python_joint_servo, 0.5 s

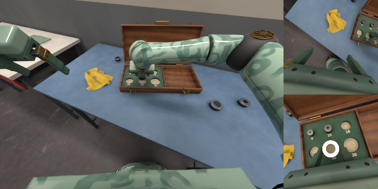R joints 105 14 -101 94 89 -93 117, 584 -21 89, 52 -3 -85, -6 -100 0, 53. L joints 122 68 -77 131 144 -125 107, 409 280 262, 34 0 -94, 0 -100 0, 110. Torso joints 268. Base. Camera 170 -3 444, 60 -2 -80, -4 -100 0
right.servo_j([1.831, 0.243, -1.756, 1.644, 1.559, -1.628, 2.050])
right.gripper.move(0.053)
left.servo_j([2.131, 1.195, -1.349, 2.289, 2.507, -2.173, 1.872])
left.gripper.move(0.110)
torso.move(0.268)
base.move(0.000, 0.000, 0.000)

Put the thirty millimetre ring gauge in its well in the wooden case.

right.servo_j([1.809, 0.241, -1.764, 1.639, 1.531, -1.616, 2.051])
right.gripper.move(0.043)
